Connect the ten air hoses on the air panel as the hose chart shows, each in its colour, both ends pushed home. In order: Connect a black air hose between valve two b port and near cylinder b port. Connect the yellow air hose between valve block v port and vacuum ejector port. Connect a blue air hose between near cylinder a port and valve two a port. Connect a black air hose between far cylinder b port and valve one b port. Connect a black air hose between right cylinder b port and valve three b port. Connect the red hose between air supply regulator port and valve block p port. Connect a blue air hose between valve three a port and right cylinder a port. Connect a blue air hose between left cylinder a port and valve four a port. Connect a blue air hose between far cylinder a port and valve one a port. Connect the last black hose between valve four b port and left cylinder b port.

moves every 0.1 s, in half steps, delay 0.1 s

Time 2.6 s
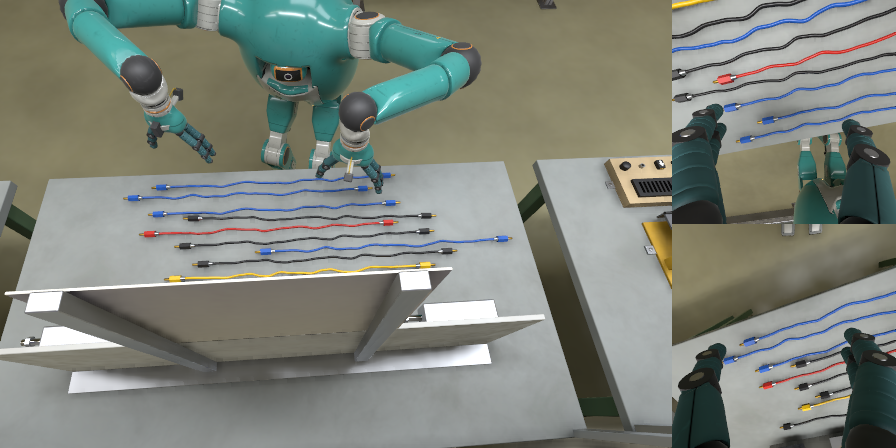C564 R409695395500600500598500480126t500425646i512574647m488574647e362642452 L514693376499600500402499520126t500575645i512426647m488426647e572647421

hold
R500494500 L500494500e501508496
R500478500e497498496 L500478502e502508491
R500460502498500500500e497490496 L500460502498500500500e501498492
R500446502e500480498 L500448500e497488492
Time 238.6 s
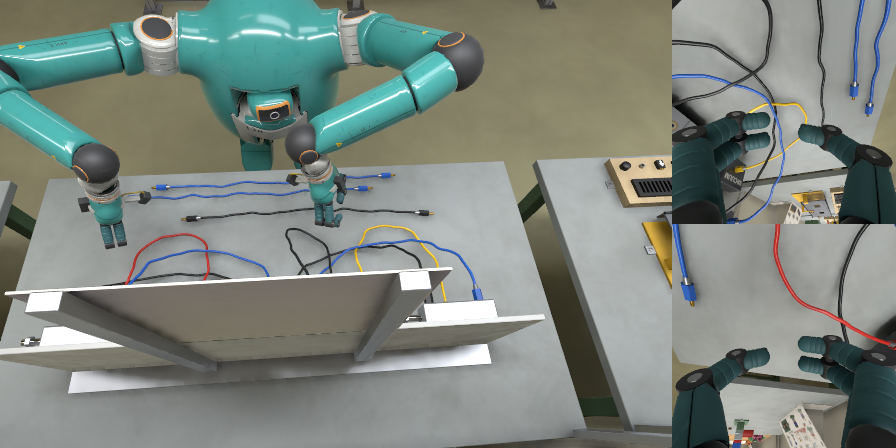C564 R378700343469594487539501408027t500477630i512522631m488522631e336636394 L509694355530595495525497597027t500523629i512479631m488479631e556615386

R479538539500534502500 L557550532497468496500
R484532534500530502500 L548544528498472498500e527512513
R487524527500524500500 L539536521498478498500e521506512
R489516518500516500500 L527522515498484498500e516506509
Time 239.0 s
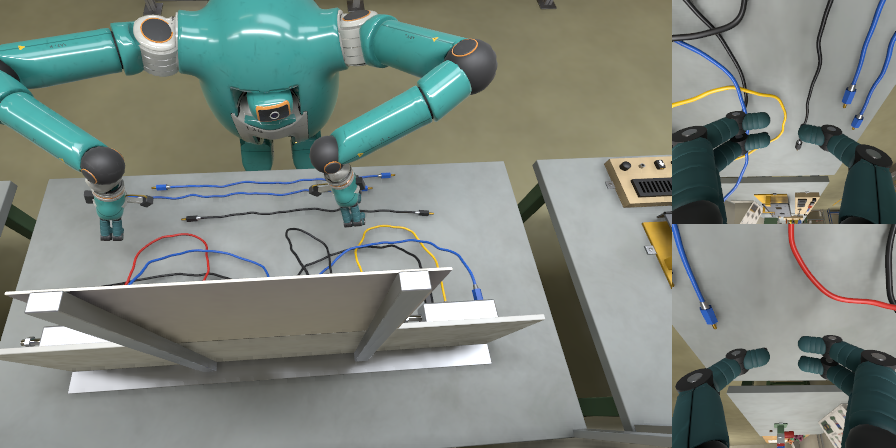C564 R374708351466594495515500401027t500477630i512522631m488522631e334638397 L521705361533594501501499600027t500523629i512479631m488479631e563619389

R494512511500508500500 L516514509500490498500e511512502
R496502503500504500500 L507504503e502502502
R498504502 Le500500500
hold
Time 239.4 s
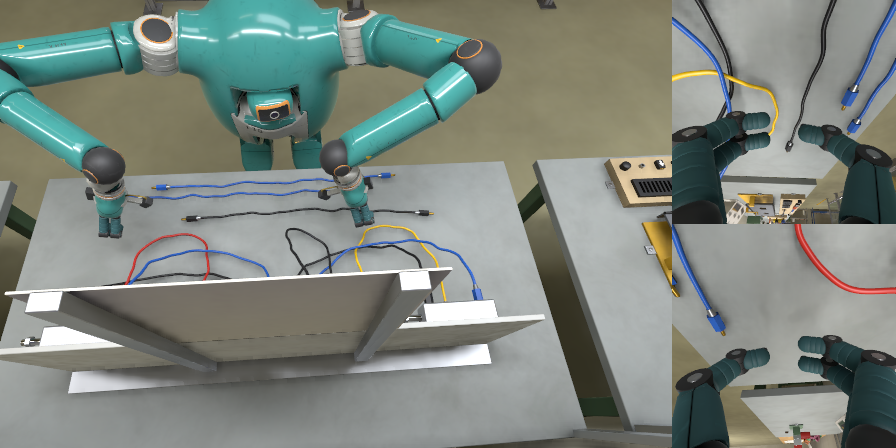C564 R372711354466594498507500400027t500477630i512522631m488522631e333638398 L526708364534594502493500600027t500523629i512479631m488479631e566620390

hold
B499500500
B491500500
L500500500 B476501500
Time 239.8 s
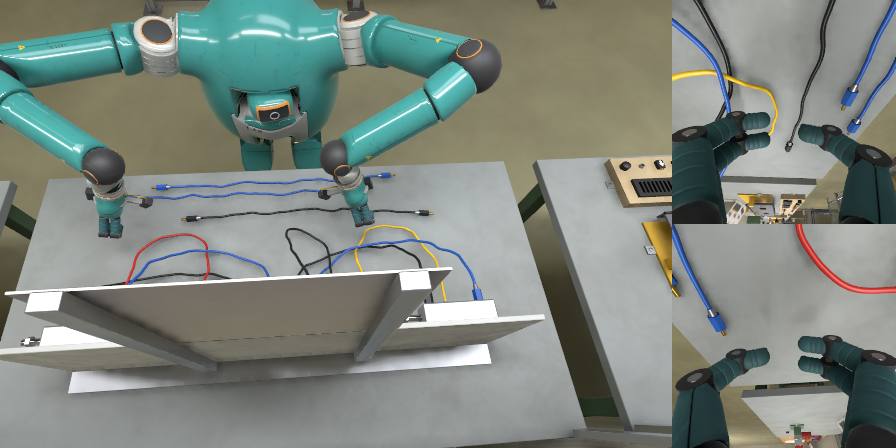C564 R372711354466594498507500400027t500477630i512522631m488522631e333639398 L526708364534594502493500600027t500523629i512479631m488479631e566620390

B461501500
B451501501
B449501501
B454501500
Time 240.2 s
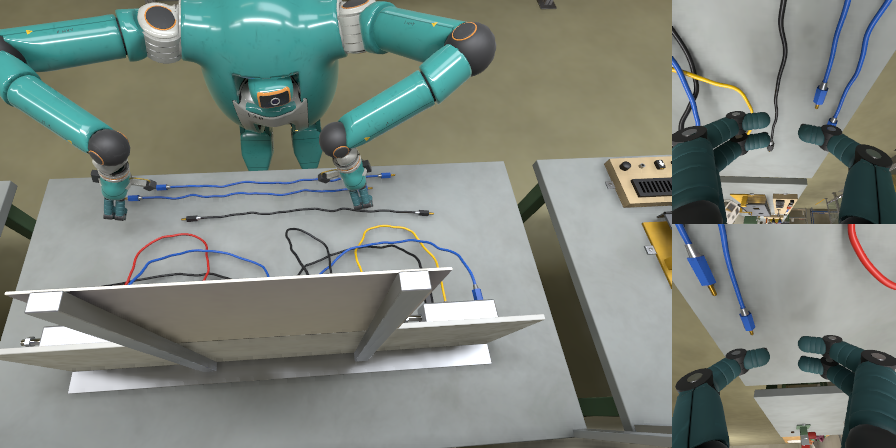C564 R372711369466594498507500400027t500477630i512522631m488522631e332639413 L525708379534594503493500600027t500523629i512479631m488479631e565620405

B466501500
B482501500
hold
hold
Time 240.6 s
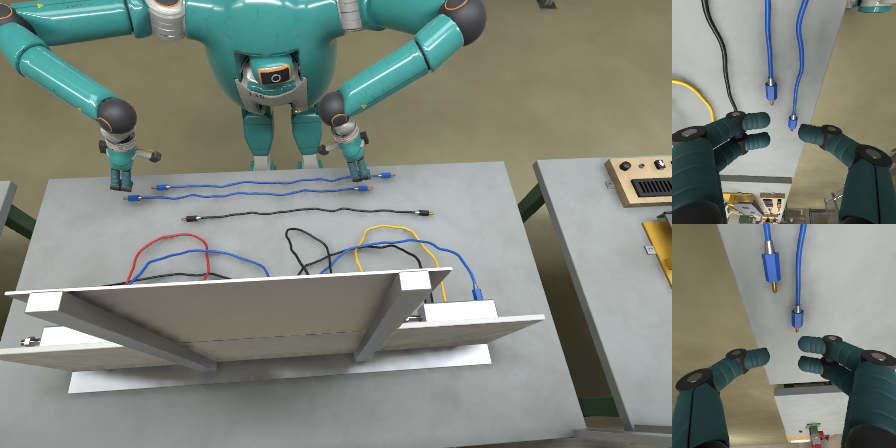C564 R371710385466594497507500400027t500477630i512522631m488522631e332639428 L524708395534594502493500600027t500523629i512479631m488479631e564620421

hold
hold
hold
hold
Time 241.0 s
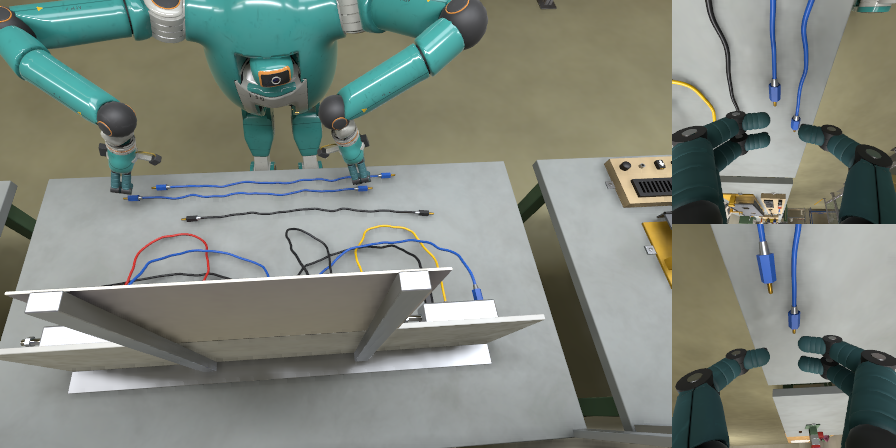C564 R371711384466594498507500400027t500477630i512522631m488522631e332639428 L524708393534594503493500600027t500523629i512479631m488479631e564620420

hold
hold
hold
R500500500 L500500500
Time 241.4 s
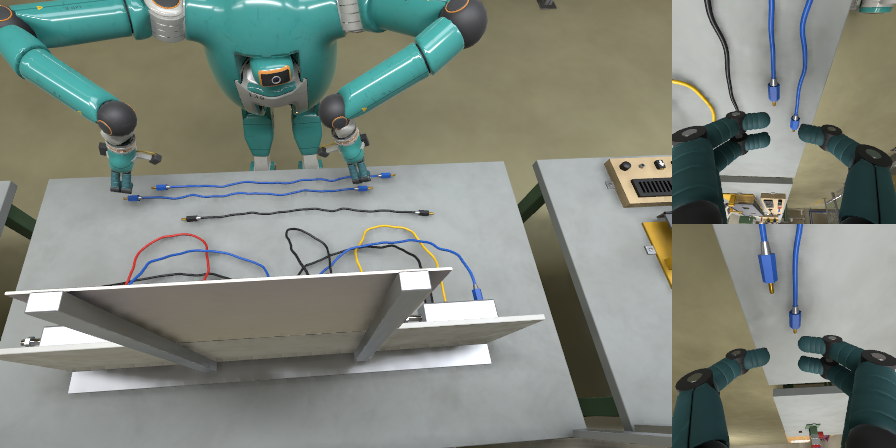C564 R371711384466594498507500400027t500477630i512522631m488522631e332639428 L524708394534594503493500600027t500523629i512479631m488479631e564620420

R501504496 L501504496
R502510491 L501510492
R501516486 L502516487
R503518481 L503520485
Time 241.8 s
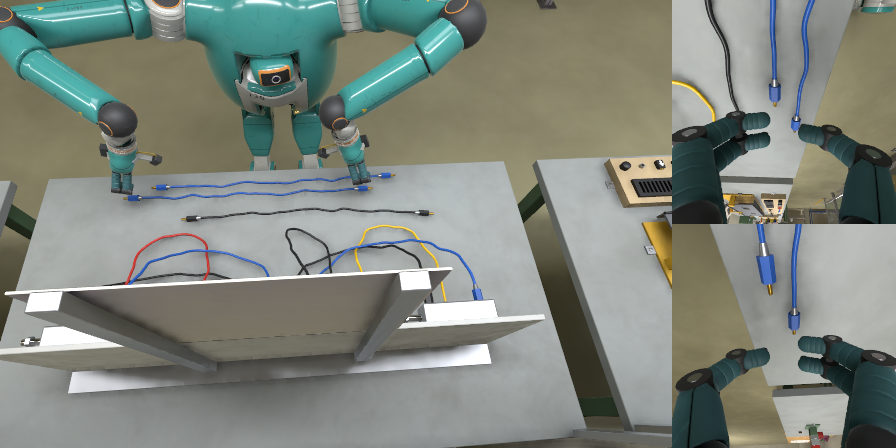C564 R371712383466594498507500400027t500477630i512522631m488522631e332639427 L524709393534594503493500600027t500523629i512479631m488479631e564621420

R503516485 L504518487
R502510489 L502512489
R501504494
R500502498
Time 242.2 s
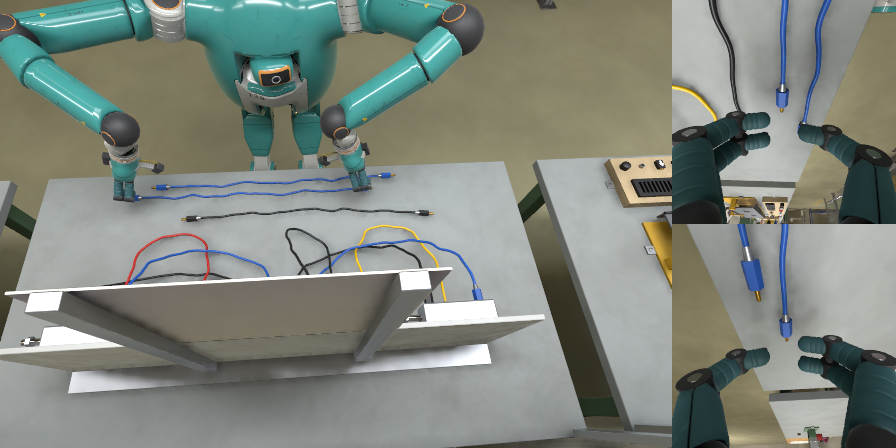C564 R372715380466594498507500400027t500477630i512522631m488522631e333641424 L525713390534594503493500600027t500523629i512479631m488479631e563623418

L500500500
hold
hold
R500506500 L498508500
R500516500500498500500 L498518500
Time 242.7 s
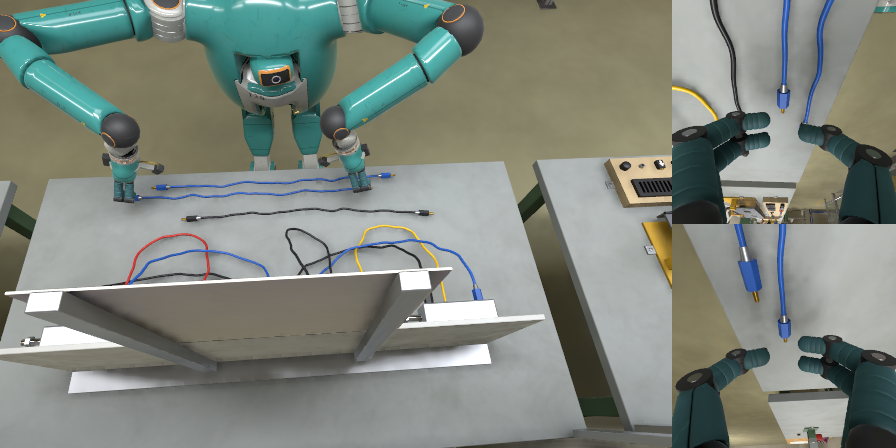C564 R372715380466594498507500400027t500477630i512522631m488522631e334641424 L525713390534594502493500600027t500523629i512479631m488479631e563623418

R500532498 L496534501
R497544496 L496546499
R498548498 L496550499
R498544498 L498546498
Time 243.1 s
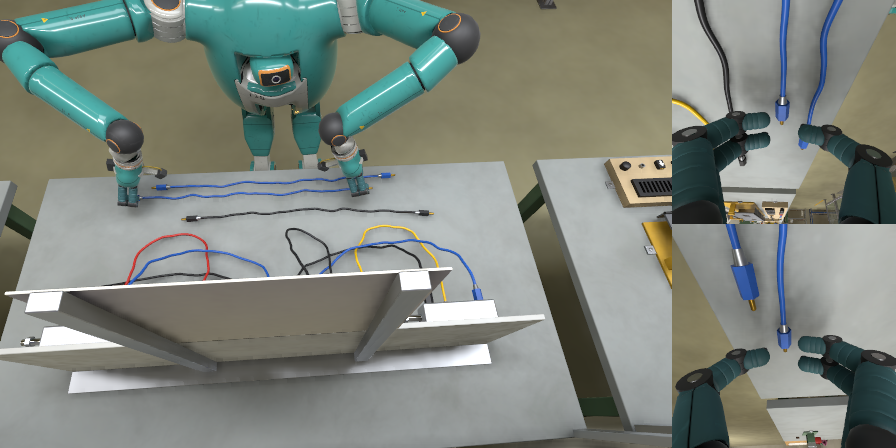C564 R372722379466594498508500400027t500477630i512522631m488522631e334644423 L524720390534594503493500600027t500523629i512479631m488479631e562627415

R500532500 L498534500e490514488
R502518500 L500520500
R500508500 L500508500
hold
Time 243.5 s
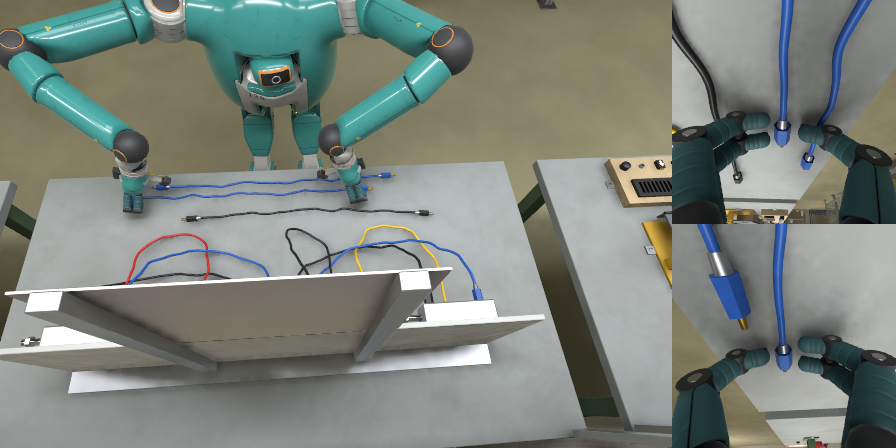C564 R371728379466594497508500400027t500477630i512521630m488522631e334647422 L524727390535594502493500600027t500523629i512479630m488479631e560631413

L500504502
hold
R500504502t500505500i500497502m500495500 Lt500495500i500503502m500504500
Rt500506500 Lt500494500i500504501m500505500
Ri500496502m500495500 Lm500505500
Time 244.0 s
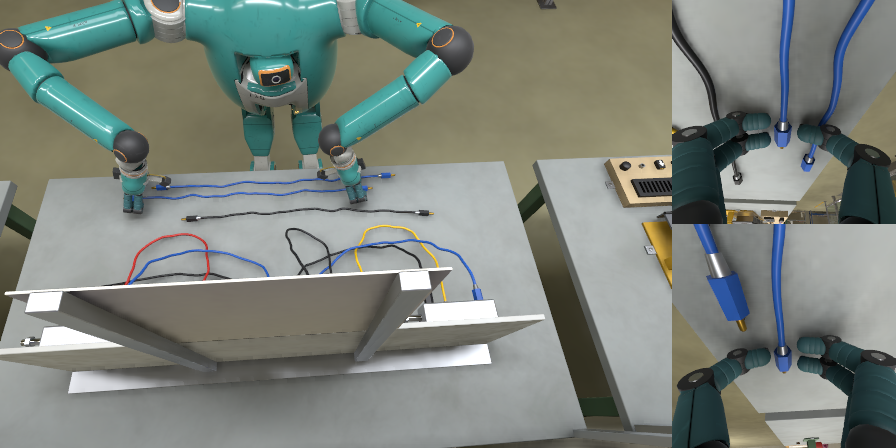C564 R372729379466594497508500400023t500479630i512520629m488520631e334647422 L524727390534594502493501600023t500520629i512480629m488480631e560631413

Rt500504500i500496501m500495500 Lt500497500i500504501m500505500
Ri500496501m500495500 Lt500498500i500504501m500505500
Rt500503500i500496502m500495500 Lt500497500m500505500
Rt500498500i500497502m500499500 Lt500497500i500503502m500505500
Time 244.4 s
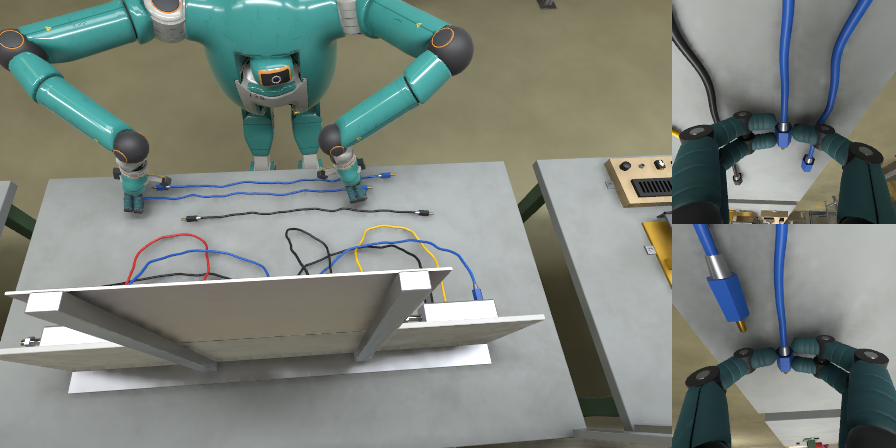C564 R372729379466594497508500400013t500484630i512515629m488514631e334647422 L524728390534594502493500600013t500516630i512485629m488486631e560631413

Ri500497501 Lt500501500i500503502m500500499
Ri500496501 Li500503501
Li500504501
Ri500497501 Lt500495498i500501500m500504499
